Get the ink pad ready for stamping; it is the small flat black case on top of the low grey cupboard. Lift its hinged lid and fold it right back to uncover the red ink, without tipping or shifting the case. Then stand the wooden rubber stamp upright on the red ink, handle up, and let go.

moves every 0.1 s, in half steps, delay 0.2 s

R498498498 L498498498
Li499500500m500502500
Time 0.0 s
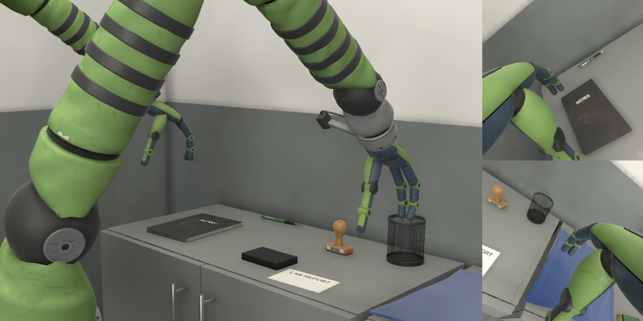C509 R562569519500600500571500570118t515472641i523610644m506610644e486465443 L454563647500600500428500430118t515527641i523390644m506390644e373461574

Li497500500m499521499
Li495500500m498554481
R498498500 Li494500500m500566457
Li495500500m502547444
hold
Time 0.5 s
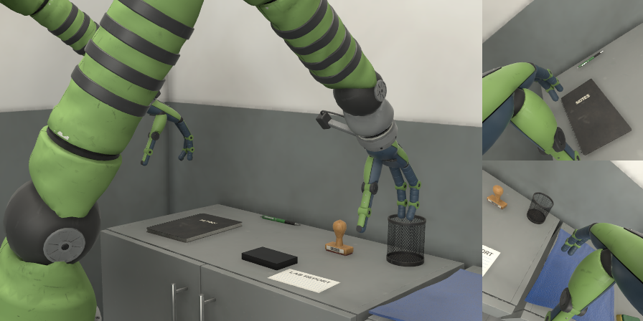C509 R562569519500600500571500570118t515472641i523610644m506610644e486465443 L454563647500600500428500430108t515528641i520390644m504419639e373461573

hold
Lm500501495
Rt500501500 Lm500500497
R497498508t500506502i500494500m500494500 L503502490502506500500
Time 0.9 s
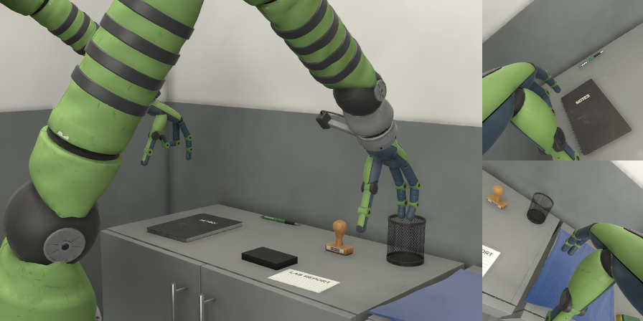C509 R562569519500600500571500570118t515472641i523610644m506610644e486465443 L454563647500600500428500430085t515528641i515390644m506466584e373461573

R496498524502496498500t500511502i500488500m500488500 L512506475506514500500
R493498551502494498500t500511504i500488500m500488500 L529512452512526499500
R491498579504490498500t500511501i500488500m500488500 L543518429518538499500
R489498601506488496500t500509499i500488500m500488500 L556526408522550499500
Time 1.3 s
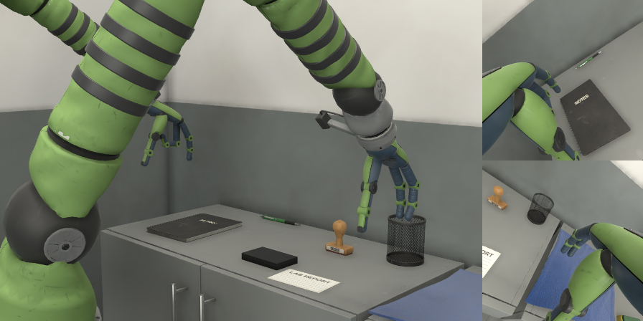C509 R561569521500600500571500570110t515479643i523603644m506604644e486465444 L454563646500600501427500432085t515528641i515390644m506466581e373461573

R486500615506486496500t500505498i500488500m500488500 L565532395526558500500
R484500623506486496500t500505500i500488500m500488500 L569536389528562500500
R484500627506486496500t500506501i500495500m500495500 L573538385528564500500
R484502627508486495500i500496500m500496500 L573540385528564498500
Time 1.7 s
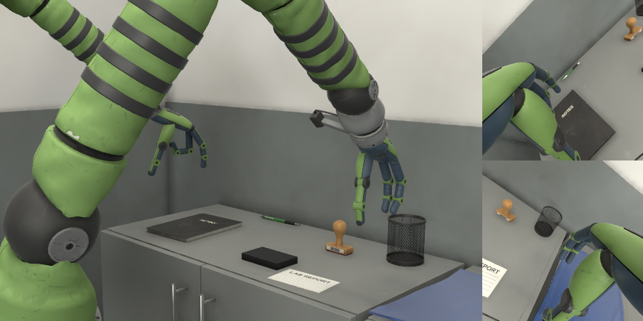C509 R560569536502600502567497574081t515491643i523587644m506588644e490467451 L463567634502599512412507453085t515528641i515390644m506466581e373461572

R486502627508486495500t500507499 L573542385528564498500
R486506627508486495500 L573546387528564498500
R486506627508486493500t500505501 L573548389528566498500
R486510627508484493500t500502501i500498500m500498500 L573552395528566498500
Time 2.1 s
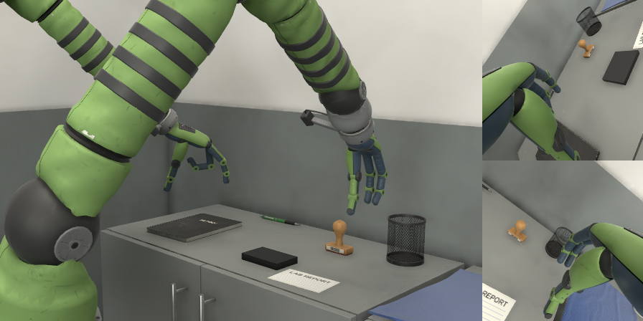C509 R558570557503600506560493579068t515497644i523580644m506580644e495471463 L475574616509596527401512489085t515528641i515390644m506466581e379461571

R486510627508484493500t500506501i500495499m500497499 L573556397526566498500
R486516627508484495500t500501500i500499500m500499500 L574564403526564500500
R486520625508486495500i500502500m500501500 L574570409528564500500
R488528615508488495500 L571574423526560498500
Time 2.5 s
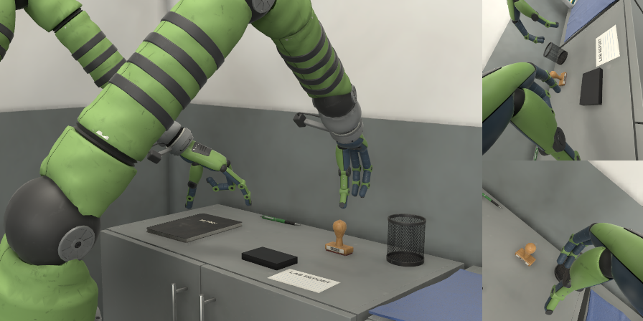C509 R557571578506599510553489584061t515502646i523577644m506578644e499477476 L489582599521591537404511527085t515528641i515390644m506466581e389465571

R489532601506488496500i500502500 L564572440524556498500
R493536575506490496500 L549564459518544499500
R497534550504492498500 L534552476514534499500
R498526526 L521534487508522499500
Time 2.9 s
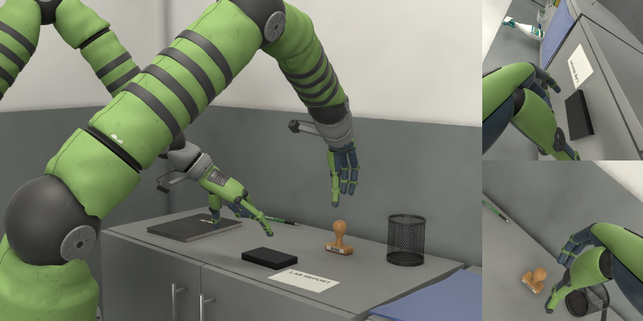C509 R555576598507599514546485587062t515502645i523579644m506579644e502485489 L501593586534585541420504559085t515528641i515390644m506466581e403472573

R499514512502498498500
hold
hold
hold
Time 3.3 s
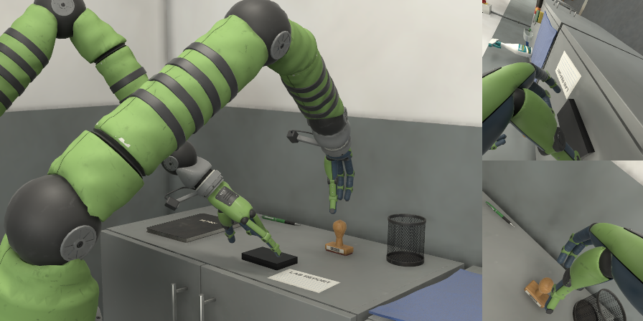C509 R555581604507599515543483589063t515502645i523579644m506579644e504491494 L507600584541582540430500571085t515528641i515390644m506466581e409478576

hold
R498498498
R496496498
L496496498
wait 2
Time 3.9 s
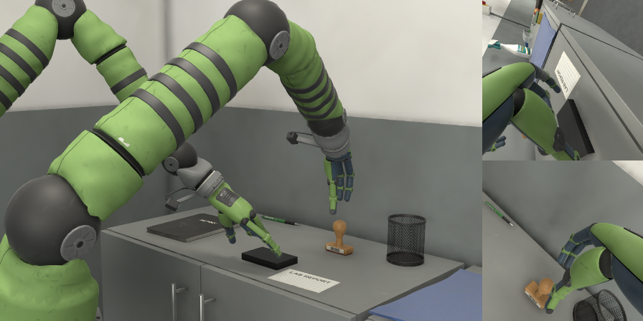C509 R555581604508598516543482589063t515502645i523579644m506579644e504490494 L507601584541582540430500572085t515528641i515390644m506466581e409478576

hold
L500502500t500499500
L509512507502500498500t500497501i500503501
L517524515i500503500
L517530517t500498501
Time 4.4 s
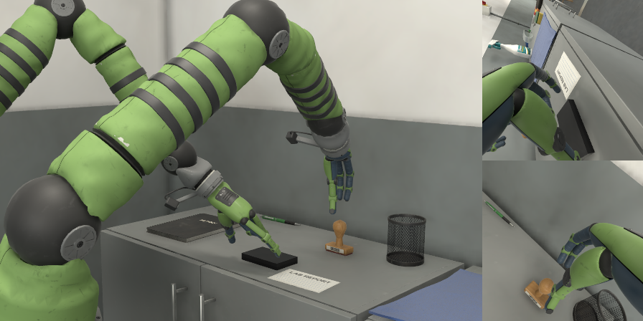C509 R555581604508598516543482589063t515502645i523579644m506579644e504490494 L507600583541582540430500572084t515527641i515390644m506466581e409478576

L515532513
L509526509
L506520506
Lt500501500
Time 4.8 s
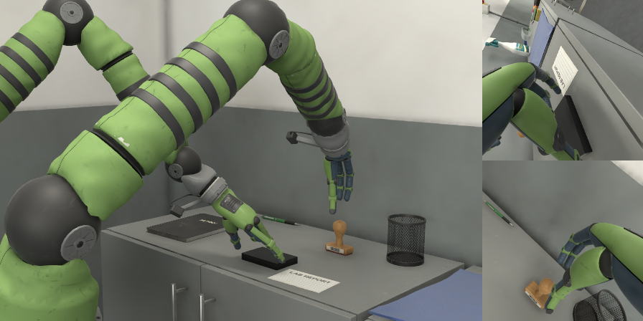C509 R555581604508598516543482589063t515502645i523579644m506579644e504490494 L509605586541582540430500572080t515525642i515393644m506466581e413482577

hold
hold
Lt500497501i500503500
Lt500494501i500505500
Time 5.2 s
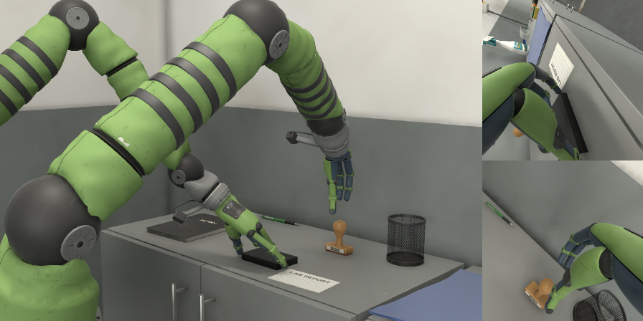C509 R555581604508598516543482589063t515502645i523579644m506579644e504490494 L510608587541582540430500571081t515525642i515393644m506466581e415484577

Lt500495501i500505500
Lt500495500i500505500
Lt500498501
L498492500t500496500i500503500
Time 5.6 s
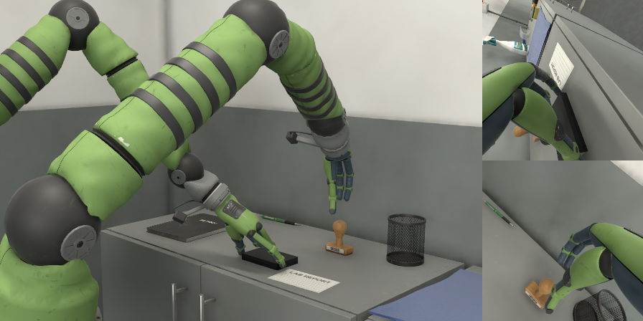C509 R555581604508598516543482589063t515502645i523579644m506579644e504490494 L510608587541582540430500572073t515521643i515398644m506466581e415484577

L500484500i500503500
L502472504500498500500t499499497i500503500
L504464506t499499498
L509460511i500503501
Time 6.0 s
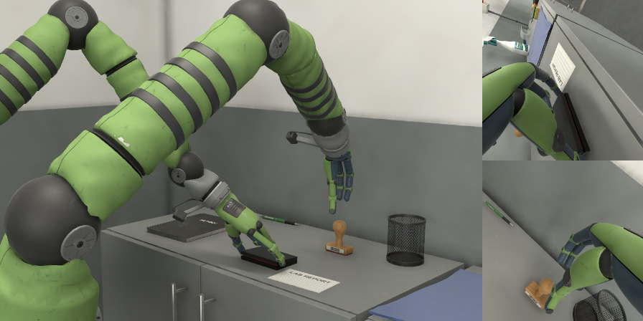C509 R555581604508598516543483589063t515502645i523579644m506579644e504490494 L510606587542582540430500572070t515518642i515400643m506466581e415483577

L511460513t500501500
L513462515t500498501
L515468515t500501500i500503500
L513476513t500496501
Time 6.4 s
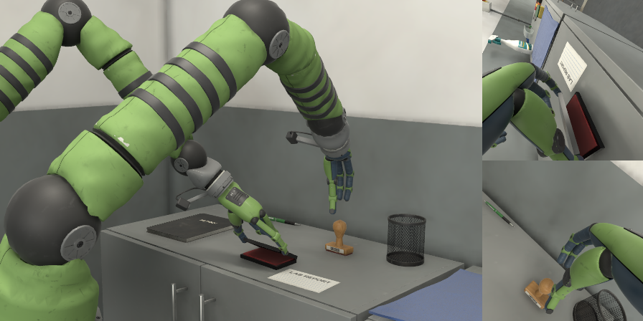C509 R555581604508598516543482589063t515502645i523579644m506579644e504490494 L512600589541582541429500571070t515519641i515400644m506466581e411482580

L511482511t500498501i500501500
L507486508t500502502i500494500
Lt500507500i500490500
Lt501506500i500491500
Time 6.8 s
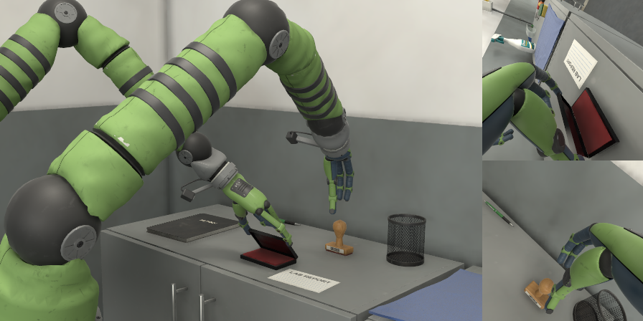C509 R555581604508598516543482589063t515502645i523579644m506579644e504490494 L515597591541582541430500571070t515518642i515399644m506466581e408482584

L500498500t501504499i500496500
Lt500503499
hold
hold
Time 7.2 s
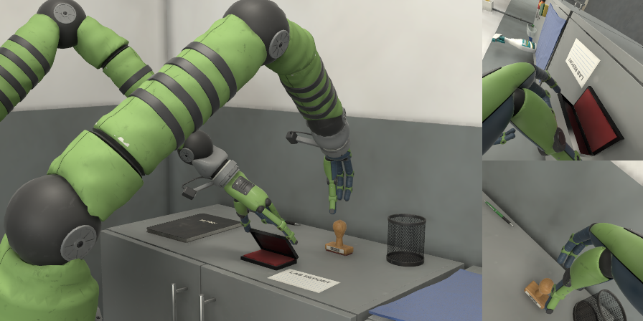C509 R555581604508598516543482589063t515502645i523579644m506579644e504490494 L515596591541582541430500571082t516525642i515390644m506466581e407483585

R500510500t500502500i500497500m500497500 L483510485
R500524504t500505500i500495500m500495500 L468520476
R502540506i500495500m500495500 L459522483500498500500
R503550510t499505500i500495500m500495500 L456514503
R503552510t499503501i500498500m500499500 L448506534e477492514
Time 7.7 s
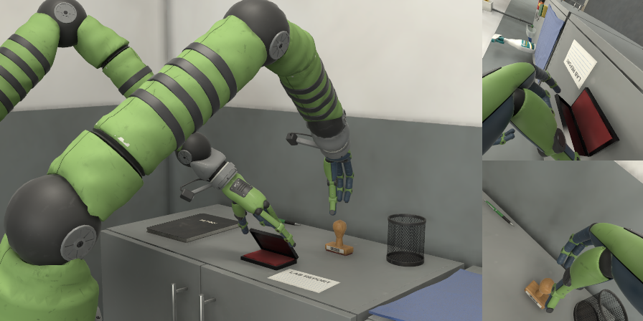C509 R555582605508598516543483589057t515505646i523577644m506576644e504491495 L513597590541582541430500571084t515527641i515390644m506466581e408482583

R501548510500498500500t500506501i500496499m500498499 L441500554e458496539
R498538506t500501500i500499500m500499500 L450494561e451500549
R500526504t500501499i500498500m500498500 L466486556e455506551
R500516502t500505500i500494501m500493501 L489482547e465512546
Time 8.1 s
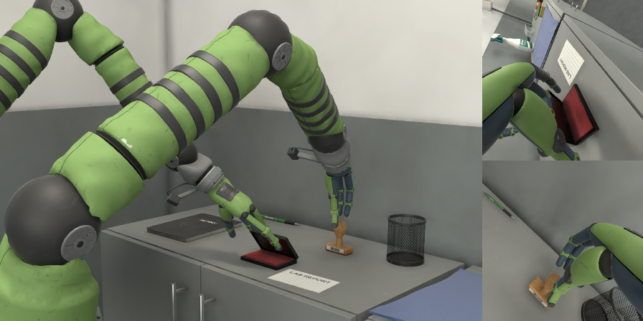C509 R556591606508599515543483589046t515511647i523572643m506572643e505495498 L505599593541582541429500570084t515527641i515390644m506466581e406479582

Rt500512500i500489500m500489500 L508480538e477516542
Rt500512500i500488500m500488500 L520480533e486520537
R498498498t500503500i500498499m500499499 L524482530e494520530
Rt500504501i499498499m500499499 L528486530500500500500e503522522
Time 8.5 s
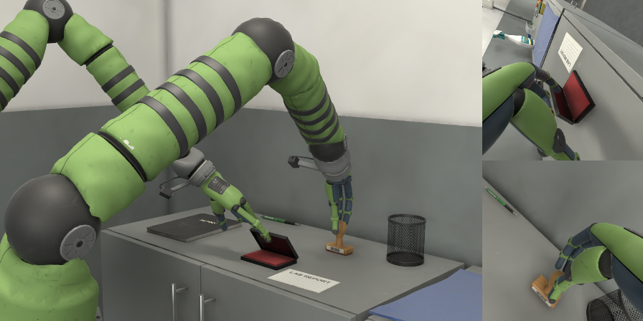C509 R556594607507599516542483589032t515518647i523565644m506565644e506498500 L502597602541582541429500570084t515527641i515390644m506466581e399480590

Rt500509501i499496498m500498498 L530492532
Rm500497499 L534500534
Rt500507500 L534508536
Rt501504500 L536516536
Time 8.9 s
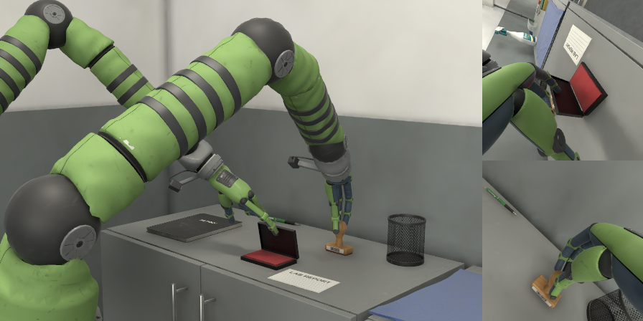C509 R556594607507598516542483589026t515522647i523562644m506563644e506498500 L507595607541582541429500570084t515527641i515390644m506466581e399483593

L534526534
Ri499497499 L530534532
L526540526
R498492498 L519540521
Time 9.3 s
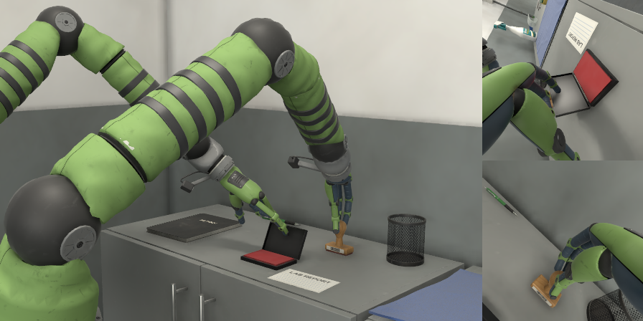C509 R556594607507599516542483589026t515521647i523562643m506563643e506498499 L513597613540582541429500570084t515527641i515390644m506466581e405487593

R498486500 L515538515
R498478500 L507532508
R498472500 L504522504
R498466498 L500512500
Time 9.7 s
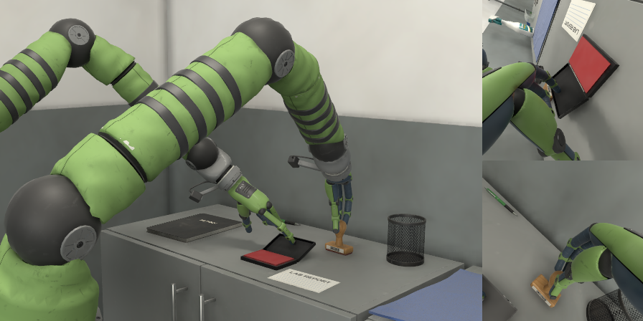C509 R556594607507599516542483589026t515521647i523562643m506563643e506497499 L517604617540582541429500570084t515527641i515390644m506466581e410493595

R498460498 L500502500
R498460498 L498488500
R498462498 L498472498
R498468498 L498454498
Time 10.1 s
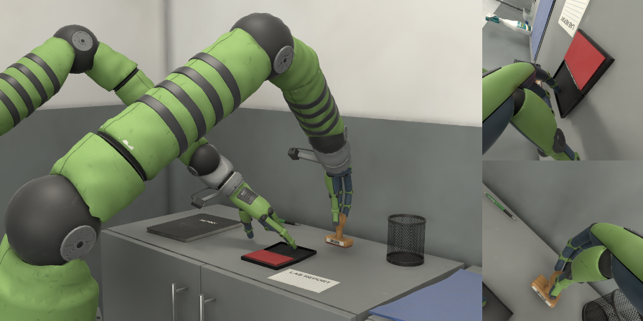C509 R556589607507598516542483589026t515521647i523562643m506563643e506495498 L518607618540582541429500570084t515527641i515390644m506466581e411496597

R498476498 L498444496
R500484498 L498456498
hold
hold
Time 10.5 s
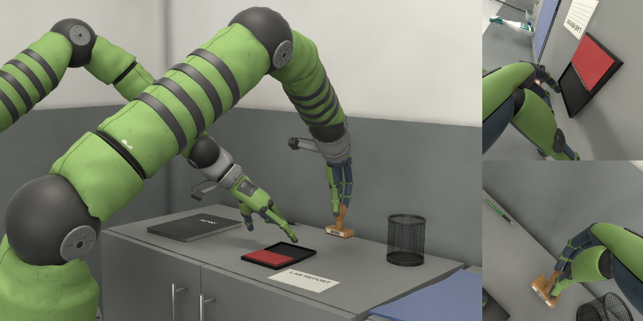C509 R556584607507599516542483589026t515521647i523562643m506563643e505494496 L517602618541582541429500570084t515527641i515390644m506466581e410492594

R498498500
hold
Rt499505500i500497499
R492494497 L484488505500496500500
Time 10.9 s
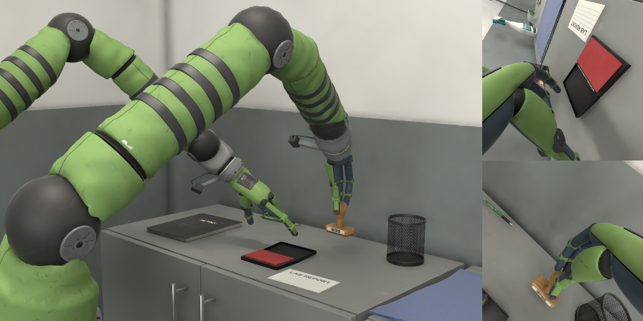C509 R556583607507599516542483589026t515521647i523562643m506563643e505493496 L518599617540582541429500570084t515527641i515390644m506466581e410490592

R484486493 L461470515500490500500
R463480484 L430450527500484500500
R438476474500498500500 L398432537500476500500e406438504
R409480464 L372426541500470500500
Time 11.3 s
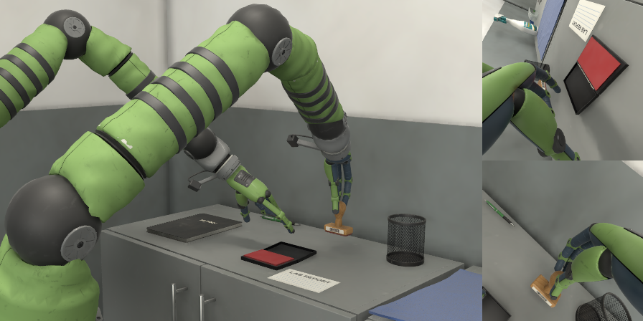C509 R555582607507599516542483589026t514521647i523561643m506563643e505493496 L514596619539582542427500568084t515527641i515390644m506466581e408488592

R389486455 L356428538500468500500
R374498450 L346436532500466500500
R368508447500498500500t501506500 L341446527500466500500
R374518448t502507500 L347458520500468502500
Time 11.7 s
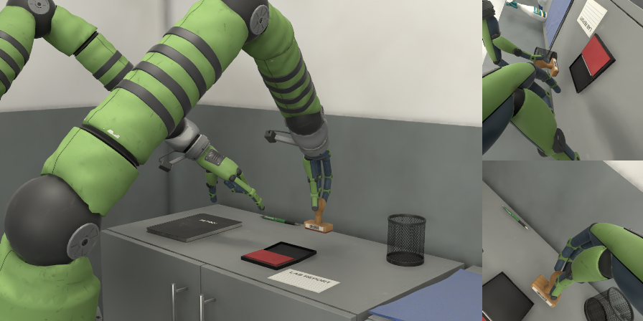C509 R540580601507598516541482589026t514521647i523561643m506563643e496482493 L494585626532582548417500555084t515527641i515390644m506466581e390477592

R389528451 L360466511500472502500
R415536462t501508500i500496499m500497499 L384476508500476502500
R444542474 L412484504500482500500
R469540484 L442490502500488500500
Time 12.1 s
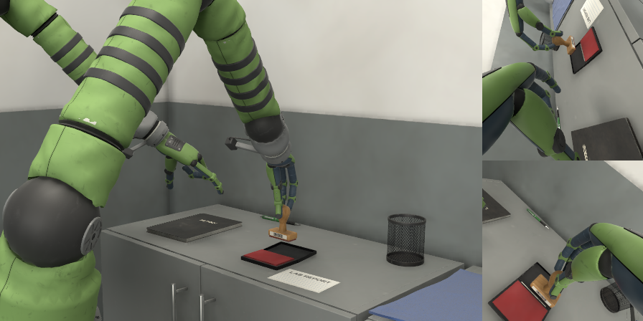C509 R520583593507598516540482590026t515521647i523562643m506563643e478471495 L469577630524582553409500540084t515527641i515390644m506466581e372467585

R485534491t500507500m500496499
R494524496
R498518496
R498512498
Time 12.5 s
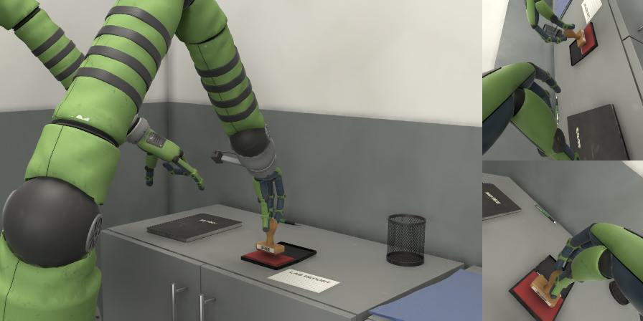C509 R515590591507598516540483590026t515522647i524562643m506563644e470471500 L460576631520582554406500534084t515527641i515390644m506466581e365463580

hold
hold
hold
hold
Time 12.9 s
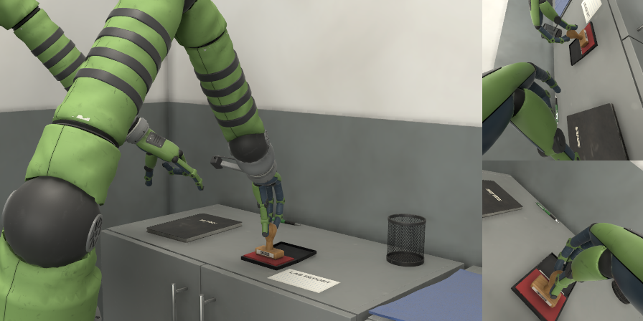C509 R515592591507598516540483590026t515522647i524562643m506563644e470472502 L459576631520582554406500534084t515527641i515390644m506466581e365463579

hold
L500498496
R502500496
hold
hold
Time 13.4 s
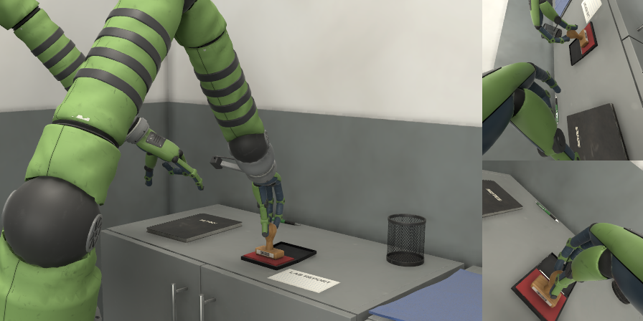C509 R515592591507598516540483590026t515522647i524562643m506563644e470472502 L459576631520582554406500534084t515527641i515390644m506466581e365463579

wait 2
Rt501503500i499498499m500498499
Rt501500500i500500501m500499500
Rt500499500i500501500m500501500
Rt500498500i500501500m500502500
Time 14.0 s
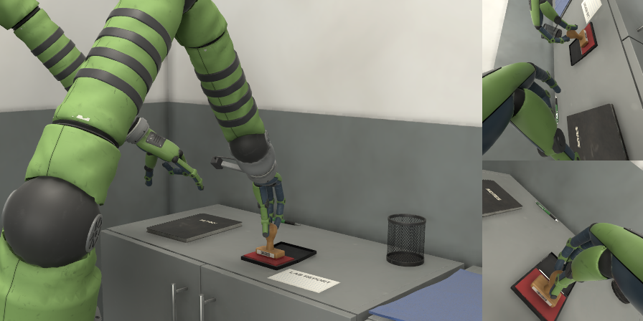C509 R515592590507598516540483590026t515522647i523562644m506564644e470472502 L459576630520582554406500534084t515527641i515390644m506466581e365463579

Rt500497500i500502499m500502500
Rt500497500i500503500m500503500
Rt500491500i500508500m500507500
Ri500505501m500504500
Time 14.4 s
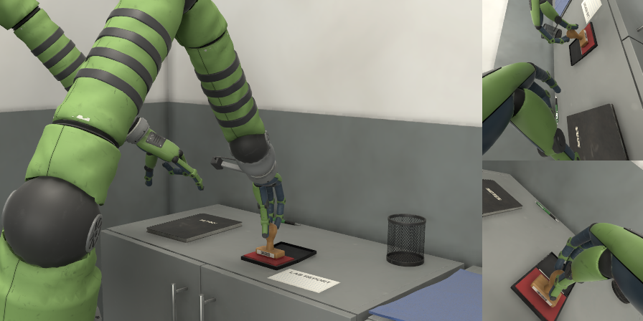C509 R515592590507598516540483590031t515519647i524564643m506566644e470472502 L459576630520582554406500534084t515527641i515390644m506466581e365463579

Ri500503500
hold
R500492498t500495499i499505500m500505500
R500480498t500491499i499509500m500509500
R500462496
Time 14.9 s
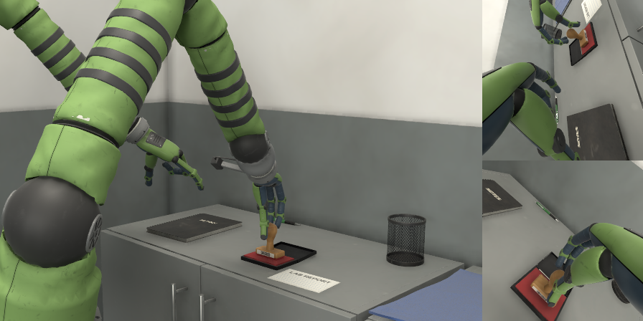C509 R515592590507598516540483590045t515511647i524570644m506570644e470472502 L459576630520582554406500534084t515527641i515390644m506466581e365463579

R497442492i500504500
R495420480
R493400460
R492392434
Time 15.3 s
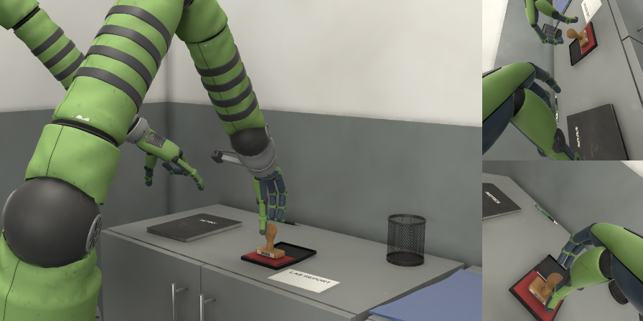C509 R515587590507598516540483590062t515502646i523579644m506579644e470470498 L459576630520582554406500534084t515527641i515390644m506466581e365463579

R488396413
R485412399
R485428395 L500498498
R486446405
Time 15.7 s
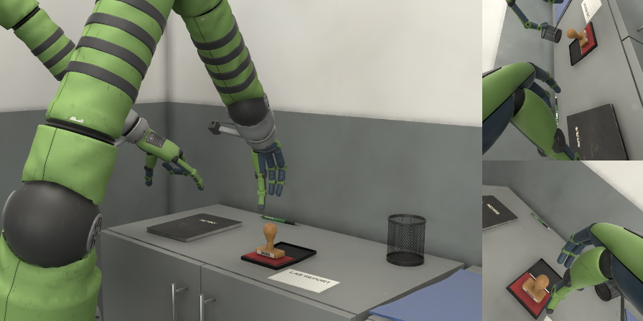C509 R514571582507598516540482590062t515502646i523579644m506579644e469462481 L459576630520582554406500534084t515527641i515390644m506466581e365463579

R487462421
R490476443
hold
hold
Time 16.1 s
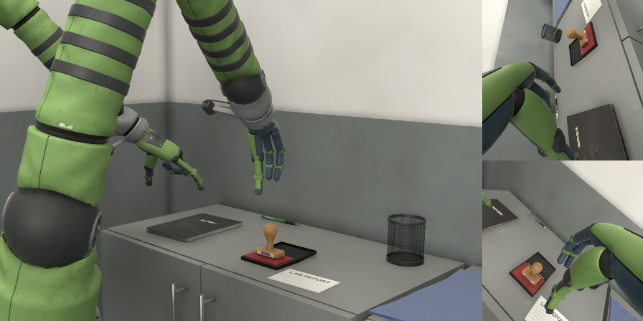C509 R512561566507598516540482590062t515502646i523579644m506579644e467457462 L459576630520582554406500534084t515527641i515390644m506466581e365463579

hold
hold
hold
R498498498
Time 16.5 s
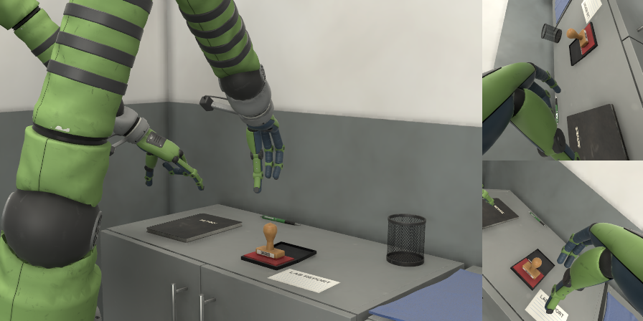C509 R511560562507598516540483590062t515502646i523579644m506579644e467457457 L460576630520582554406500534084t515527641i515390644m506466581e365463579

hold
R496496498
hold
hold
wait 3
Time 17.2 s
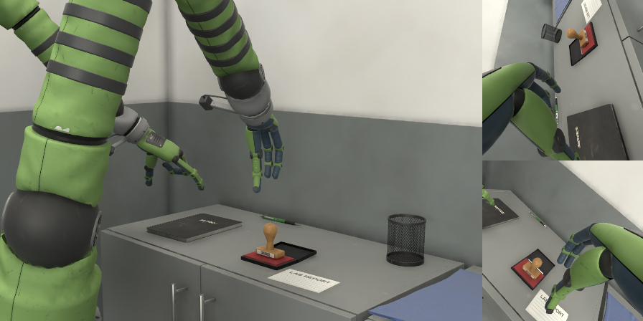C509 R511559562507598516540483590062t515502646i523579644m506579644e467456457 L459576630520582554406500534084t515527641i515390644m506466581e365463579

hold
hold
hold
hold
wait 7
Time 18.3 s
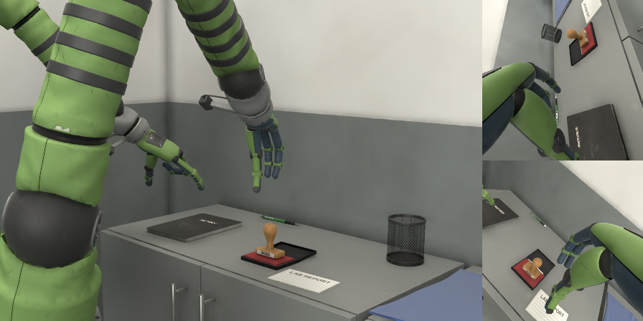C509 R511559562507598516540483590062t515502646i523579644m506579644e467456457 L459576630520582554406500534084t515527641i515390644m506466581e365463579

hold
hold
hold
hold
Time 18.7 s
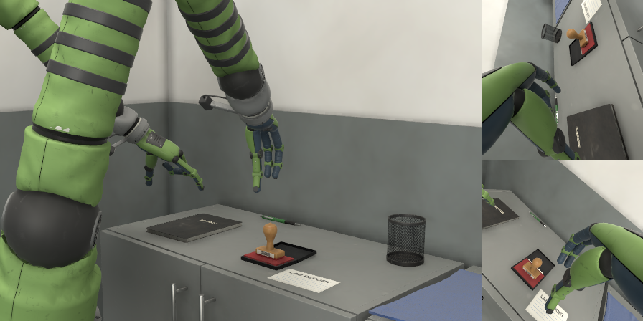C509 R511559562507598516540483590062t515502646i523579644m506579644e467456457 L459576630520582554406500534084t515527641i515390644m506466581e365463579

done
